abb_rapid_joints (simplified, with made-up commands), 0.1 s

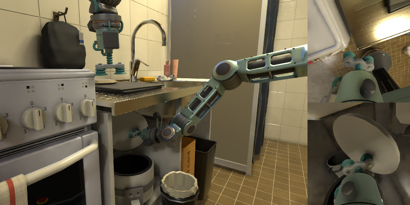R joints 84 8 32 64 -17 58 132, 780 -122 272, 99 5 -10, 5 -100 1, 40. L joints 143 10 28 87 34 -54 135, 594 173 548, 3 -9 -100, -56 -83 6, 40. Torso joints 396. Camera 237 505 562, 56 -81 -18, -82 -57 0
T_ROB_R: MoveAbsJ [84.0,7.6,32.4,63.9,-17.2,57.6,131.9], v10, fine, tool0;
T_ROB_R: g_MoveTo 40.0;
T_ROB_L: MoveAbsJ [142.8,9.6,28.0,86.6,33.7,-53.7,134.7], v10, fine, tool0;
T_ROB_L: g_MoveTo 40.0;
Set_torso [396.3];

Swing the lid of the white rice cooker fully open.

T_ROB_R: MoveAbsJ [82.3,6.9,31.5,58.9,-18.4,57.2,132.2], v200, fine, tool0;
